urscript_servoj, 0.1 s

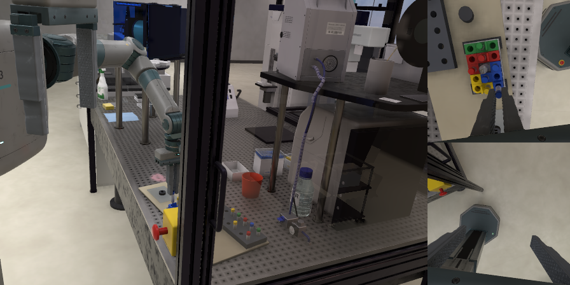R joints 126 50 -81 131 -48 101 -93, 357 -219 1446, 0 0 -100, 0 -100 0, 128. L joints 80 85 -121 121 65 -57 -4, 352 500 959, 1 1 -100, -74 -67 -1, 12. Torso joints 927. Base. Camera 623 -692 1597, -10 93 -34, 99 14 7
servoj([2.1935, 0.8665, -1.4140, 2.2805, -0.8425, 1.7554, -1.6240]) # right
rq_move(0) # right
servoj([1.3967, 1.4899, -2.1036, 2.1144, 1.1308, -0.9893, -0.0684]) # left
rq_move(231) # left
set_torso([0.927])
set_base([0.000, 0.000, 0.0000])

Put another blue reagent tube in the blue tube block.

servoj([2.1925, 0.8664, -1.4146, 2.2790, -0.8436, 1.7559, -1.6251]) # right
servoj([1.3860, 1.4805, -2.1095, 2.1031, 1.1237, -0.9743, -0.0633]) # left
rq_move(255) # left
set_base([0.000, 0.000, -0.0001])
